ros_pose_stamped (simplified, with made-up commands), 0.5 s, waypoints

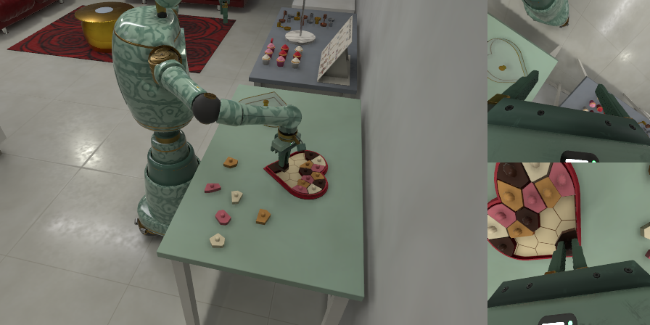R 460 -492 951, -1 1 -100, -83 -56 1, 13. L 334 299 1220, 0 0 -100, 0 100 0, 110. Base. Camera 149 -1448 1842, 12 73 -67, 99 -16 1
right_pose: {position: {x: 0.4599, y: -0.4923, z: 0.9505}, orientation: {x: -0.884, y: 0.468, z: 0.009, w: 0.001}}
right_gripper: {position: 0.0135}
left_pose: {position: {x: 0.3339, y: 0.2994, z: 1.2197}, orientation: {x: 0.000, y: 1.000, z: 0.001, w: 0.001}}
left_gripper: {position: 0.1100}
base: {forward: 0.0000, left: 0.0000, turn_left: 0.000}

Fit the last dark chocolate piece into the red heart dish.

right_pose: {position: {x: 0.4878, y: -0.5428, z: 0.9341}, orientation: {x: -0.840, y: 0.542, z: 0.003, w: -0.003}}
right_gripper: {position: 0.0000}
left_pose: {position: {x: 0.3341, y: 0.2996, z: 1.2196}, orientation: {x: 0.000, y: 1.000, z: 0.001, w: 0.001}}
